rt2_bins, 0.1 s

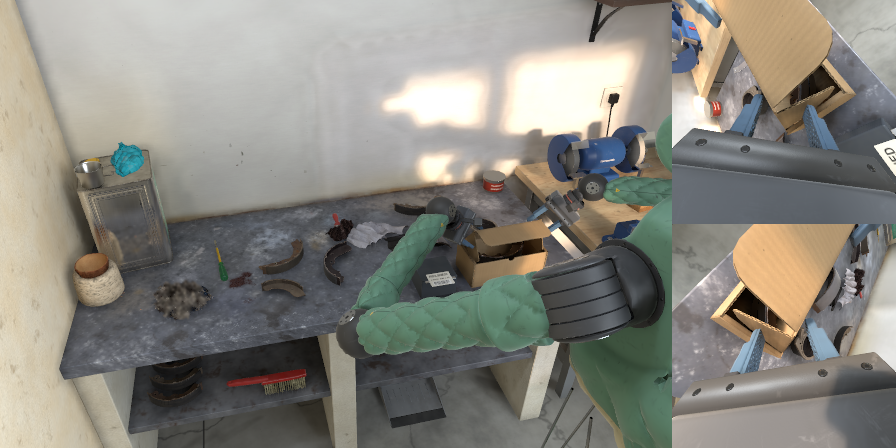R 735 -275 166, 29 64 -71, 51 52 68, 56. L 765 -53 169, 9 -70 -71, -33 65 -68, 56. Base. Camera -413 845 1209, 78 -28 -57, -36 -93 -4

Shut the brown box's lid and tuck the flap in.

0 128 128 128 128 128 128 125 126 135 139 125 133 133 137 128 128 128
